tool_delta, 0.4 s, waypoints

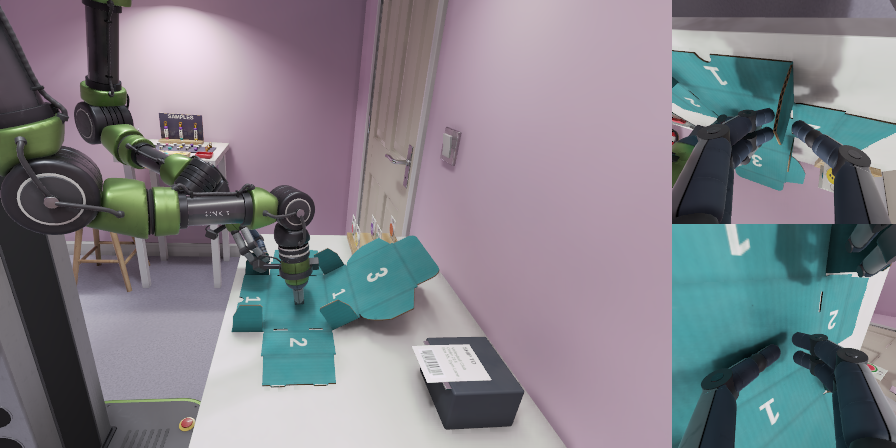R -51 462 711, 3 80 60, -15 -59 80, 13, tips 0 -13 143, 12 17 147, -12 17 147. L -147 434 785, 59 78 -22, 6 23 97, 19, tips 0 17 144, 12 -19 146, -12 -18 146. Base. Camera 1304, 3 39 92, 100 -7 0

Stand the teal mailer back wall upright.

R504491510500501500538t500463506i500500500m500500500 L509500495500499500494t500498501i500505501m500504501 B500500500
